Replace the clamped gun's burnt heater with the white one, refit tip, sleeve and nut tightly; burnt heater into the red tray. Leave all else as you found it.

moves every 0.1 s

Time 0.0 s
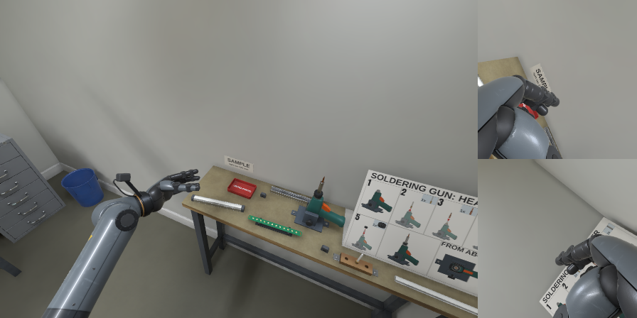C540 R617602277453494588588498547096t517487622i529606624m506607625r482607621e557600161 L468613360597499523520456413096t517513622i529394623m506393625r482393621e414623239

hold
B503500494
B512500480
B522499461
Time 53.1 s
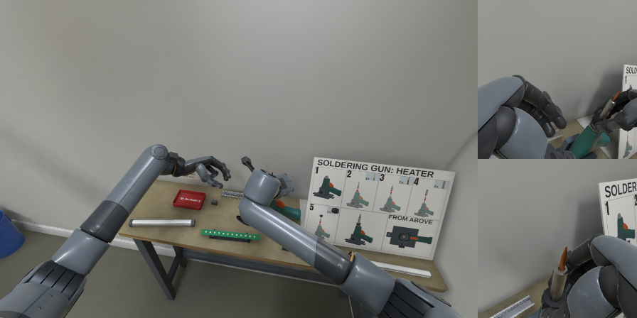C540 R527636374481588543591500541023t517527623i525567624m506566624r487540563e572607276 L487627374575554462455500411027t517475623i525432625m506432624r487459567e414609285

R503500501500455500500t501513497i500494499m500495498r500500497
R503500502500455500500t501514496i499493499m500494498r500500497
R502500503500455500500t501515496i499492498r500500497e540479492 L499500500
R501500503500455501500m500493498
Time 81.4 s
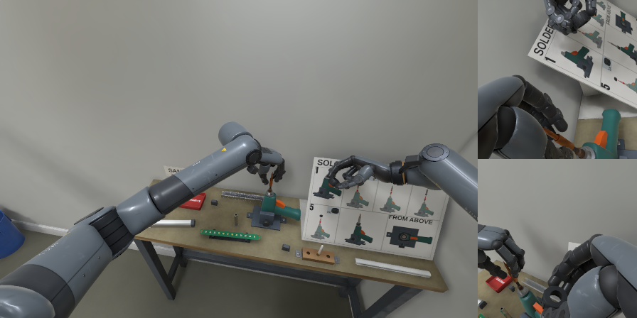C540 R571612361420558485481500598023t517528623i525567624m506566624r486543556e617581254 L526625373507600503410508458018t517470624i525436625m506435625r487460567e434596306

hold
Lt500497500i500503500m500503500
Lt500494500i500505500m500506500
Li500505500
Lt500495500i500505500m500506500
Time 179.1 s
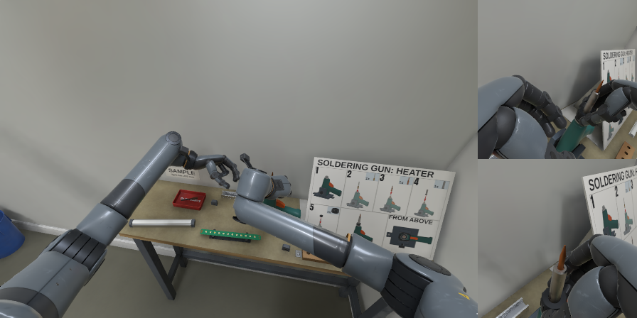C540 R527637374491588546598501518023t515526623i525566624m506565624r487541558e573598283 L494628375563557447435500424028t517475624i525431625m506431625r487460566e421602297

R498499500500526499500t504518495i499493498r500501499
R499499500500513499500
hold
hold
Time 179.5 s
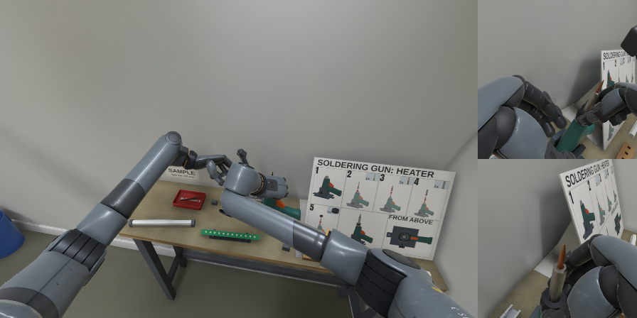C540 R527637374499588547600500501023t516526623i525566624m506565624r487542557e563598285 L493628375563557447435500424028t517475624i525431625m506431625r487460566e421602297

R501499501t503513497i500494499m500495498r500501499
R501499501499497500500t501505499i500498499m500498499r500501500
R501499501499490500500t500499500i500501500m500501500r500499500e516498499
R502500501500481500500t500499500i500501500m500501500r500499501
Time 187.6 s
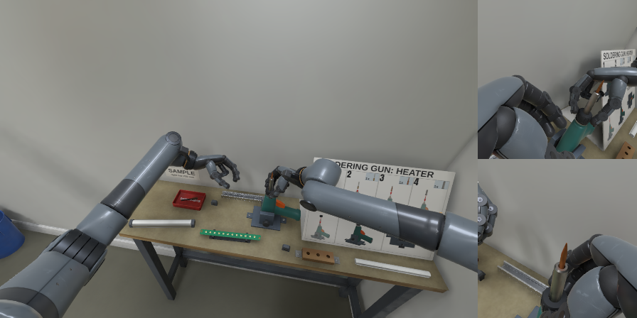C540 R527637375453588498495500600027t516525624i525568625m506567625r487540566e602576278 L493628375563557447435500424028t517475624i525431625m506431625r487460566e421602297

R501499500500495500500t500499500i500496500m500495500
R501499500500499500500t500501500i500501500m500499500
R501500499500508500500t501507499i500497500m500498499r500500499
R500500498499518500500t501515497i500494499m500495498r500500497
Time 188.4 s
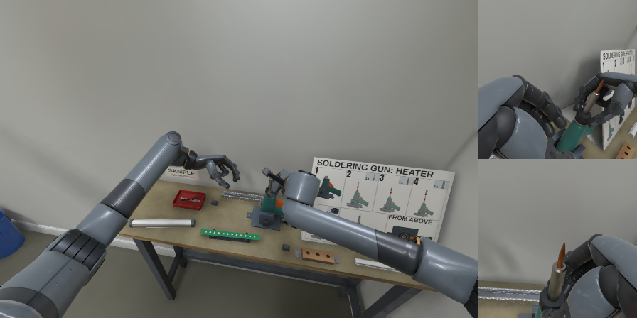C540 R528637374461588525555501583022t516527623i525567625m506564624r487540562e598589275 L493628375563557447435500424028t517475624i525431625m506431625r487460566e421602297

R497499499501545500500r500500497
R497499499500545499500r500500497
R496499500500544499500e448511519
R496499501500543499500e445504519
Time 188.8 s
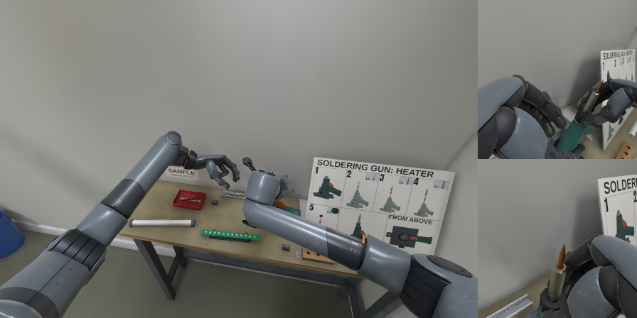C540 R527637374484589544595501533022t515526623i525566624m506564624r487540558e579597282 L493628375563557447435500424028t517475624i525431625m506431625r487460566e421602297

R497499501501536499500t504519495i499492498m500494498r500501499e451501515
R498499501501526499500t504514497i500494499m500495499
R499499502500513499500t501505499i500498499m500498499
R501499502500502500500t500499500i500500499m500500499r500499501
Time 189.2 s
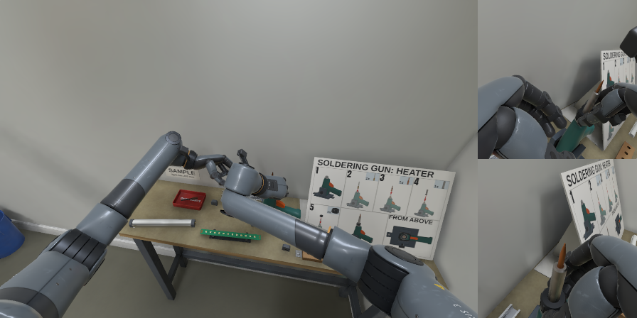C540 R527637374499589547600500502024t514526623i525566625m506565624r487541558e564597286 L493628375563557447435500424028t517475624i525431625m506431625r487460566e421602297

R502499502500491500500t500498500i500501500m500500499
R502500502500481500500t501498500i500502500m500501500 L501500500
R502500501500471500500t501498500i500503500m500502500
R503500501500463500500t501498500i500503500m500503500e550494486
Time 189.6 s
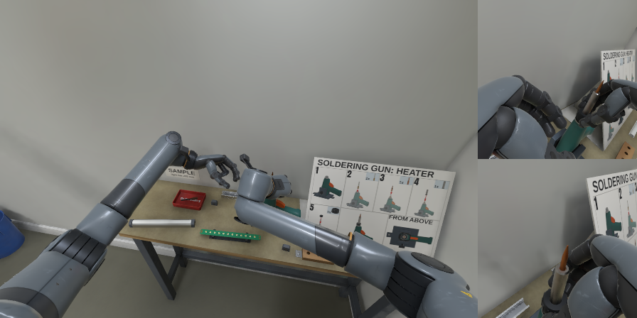C540 R527637375487588545596500528029t515523623i525568624m506567624r487540559e574597283 L494628375563557447435500424028t517475624i525431625m506431625r487460566e421602297

R504500501500459501500
R503500501500458501500t501500500m500502500r500500501e548485483
R502500501500458501500t500501500
R502500502500458501500t500501500m500502500r500500503
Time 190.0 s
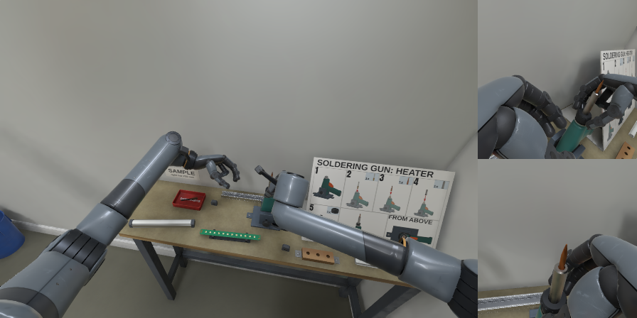C540 R527637375462589526556500583032t515522623i526570624m506569624r487540560e594592277 L493628375563557447435500424028t517475624i525431625m506431625r487460566e421602297

R502500502499458501500t501500500i500501500r500500505e527473495
R502499503500459501500t501500500r500500505
R502498503500467501500t501500500r500500504
R501498503500476501500t501503500i500498500m500498500r500500503
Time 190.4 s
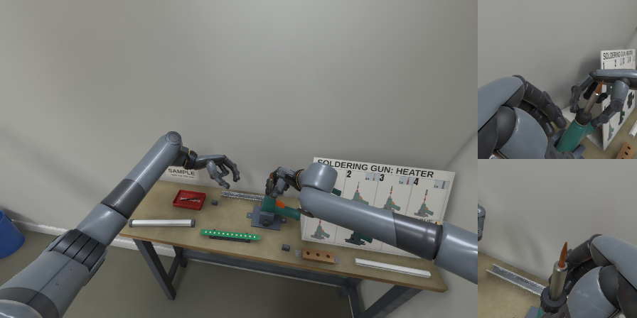C540 R527637375453588502506501600032t516522623i526571624m506571624r487540565e602580277 L493628375563557447435500424028t517475624i525431625m506431625r487460566e421602297

R501499502500484500500t501505500i500496500m500496500
R501499501500491500500i500496500
R501499501500495500500t500499500i500496500m500496500
Ri500501500m500499500
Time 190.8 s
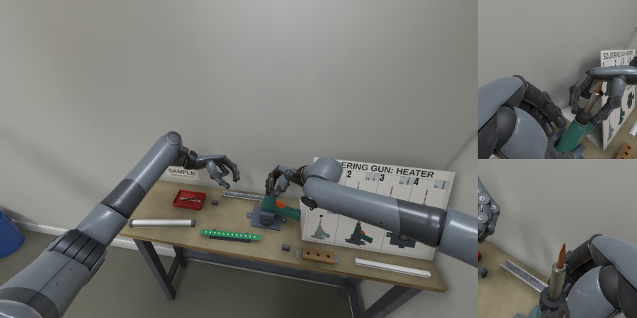C540 R528637375454588496492500600027t517524624i525568625m506566624r487540567e602574279 L493628375563557447435500424028t517475624i525431625m506431625r487460566e421602297

R500500499500507500500t500507499i500498500m500499500r500500499
R499500497500518500500t501514497i500495498m500497498r500500497
R498500496500530500500t502518496i499492498m500494498e497530489
R498500497500540500500i499491498m500494498r500500497e488534493
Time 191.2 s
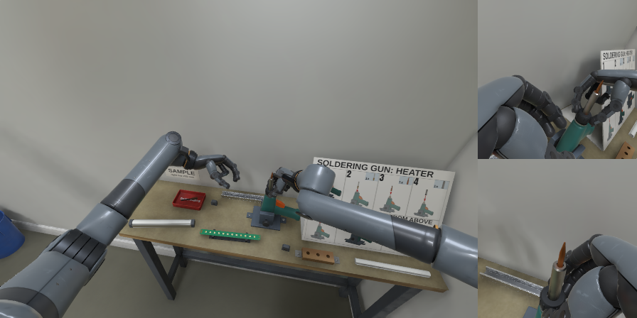C540 R528637375455589511525501597023t516528623i525568624m506565623r487540564e602581276 L493628375563557447435500424028t517475624i525431625m506431625r487460566e421602297

R498499498501544500500i499490497m500494498r500500497
R497499499501545500500r500500497e470527507
R497499499501545500500t503516496r500500497
R497499500501545499500i499491498r500500497e454516518
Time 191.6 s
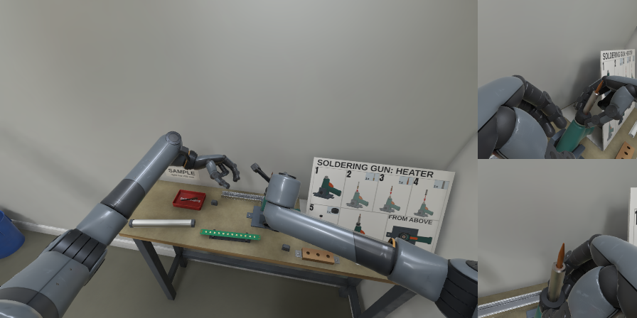C540 R527637374471588536579501561022t515527623i525567624m506564623r487540560e590593278 L493628375563557447435500424028t517475624i525431625m506431625r487460566e421602297

R496499501500545499500
R497499502500543499500t504517495i499492498m500496499r500501498
R497499502501536499500
R498499502501526499500e463497511
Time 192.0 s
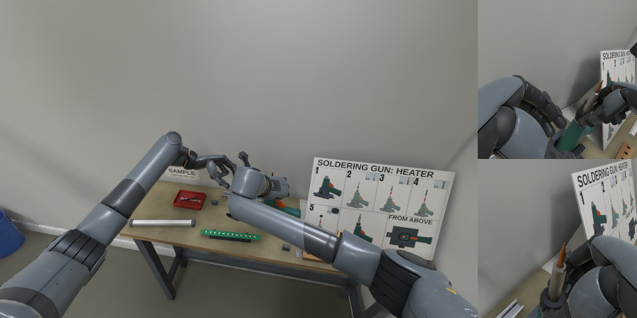C540 R527637374495589546600501509022t515527623i525567624m506565624r487541558e569598285 L494628375563557447435500424028t517475624i525431625m506431625r487460566e422602297

R500499502500514499500t505517496r500501499
hold
hold
Rt504512497i499493498m500496498r500501499
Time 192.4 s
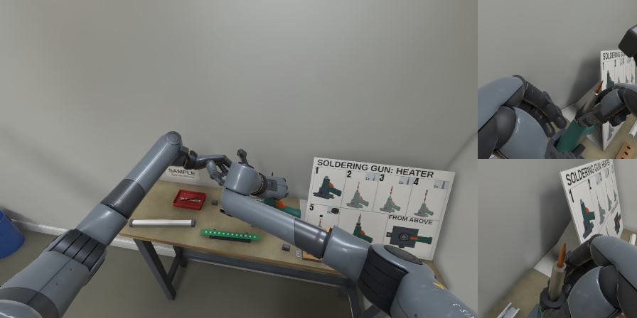C540 R527637374499589546600500502022t515527623i525567624m506565624r487542557e564597286 L494628375563557447435500424028t517475624i525431625m506431625r487460566e421602297

R502499503501498500500t501504499i500498499m500499499r500501500
R502499503501490500500t500499500i500501500m500501500r500499500
R503499503501481500500t500499500i500502500m500502500r500499501
R503500502500471500500t500499500i500502500m500502500
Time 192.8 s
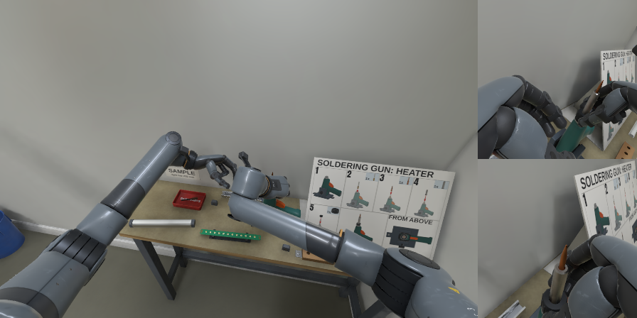C540 R527637374492588546599500516027t514524623i525568624m506566624r487541557e570597285 L494628375563557447435500424028t517475624i525431625m506431625r487460566e421602297

R504500501500463500500t500499500i500503500m500502500e550493487
R504500501500459500500i500502500m500502500e552488485
R504500501500458500500t500499499e548486483
R503500501500457501500e542483484
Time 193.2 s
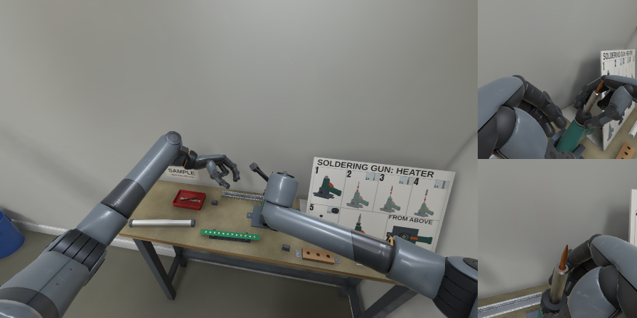C540 R527637375469589534574500567031t514523623i526571624m506569623r487541557e590593279 L493628375563557447435500424028t517475624i525431625m506431625r487460566e421602297

R502500502500457501500
R502500503500458501500
R502499503500459501500t501500501m500501501r500499504e519468502
R501498503500466501500t502500501m500502501r500499505 L499500500
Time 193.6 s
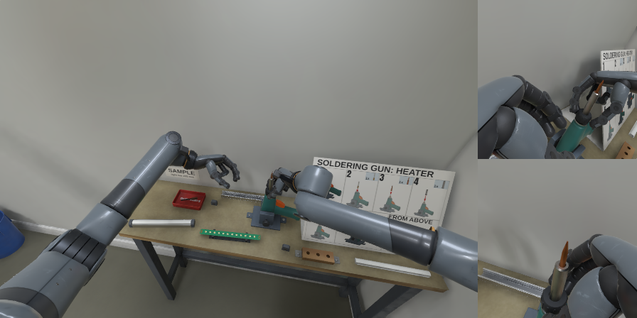C540 R527637375454589506515501599032t515522623i526571624m506570624r487541560e601583276 L493628375563557447435500424028t517475624i525431625m506431625r487460566e421602297

R501497503500476501500t502501501i500498500m500499501r500499508
R501499501500484500500t501505500i500496500m500496500
R501499501501490500500m500495500
R501499500500495500500t501500500i500496500m500495500
